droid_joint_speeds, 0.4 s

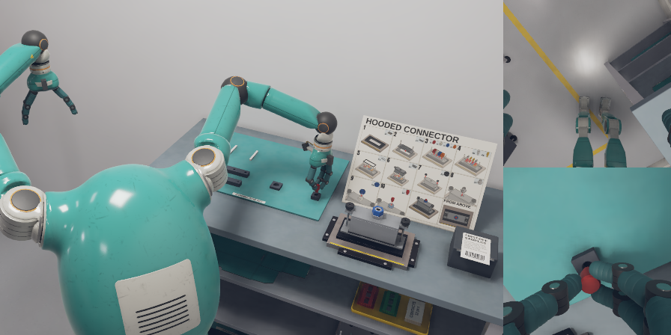R joints 120 60 106 105 75 75 119, 114 -653 63, 0 0 -100, 26 -97 0, 5, tips 0 -12 144, 12 10 146, -12 11 146. L joints 129 45 -75 64 -71 108 -40, 552 98 274, 0 0 -100, 0 -100 0, 126, tips 0 75 145, 12 -74 147, -12 -74 147. Torso joints 435. Base. Camera -999 208 1031, 73 -40 -55, -46 -89 4

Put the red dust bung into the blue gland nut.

[0.02, -0.01, -0.06, -0.01, -0.03, 0.05, 0.00, 1.00, 0.000, 0.000, 0.000, 0.000, 0.000, 0.000, 0.000, 0.000, 0.000, 0.00, 0.00, 0.00, 0.00, 0.00, 0.00, 0.00, 0.00, 0.000, 0.000, 0.000, 0.000, 0.000, 0.000, 0.000, 0.000, 0.000, 0.000, 0.000, 0.000, 0.000]
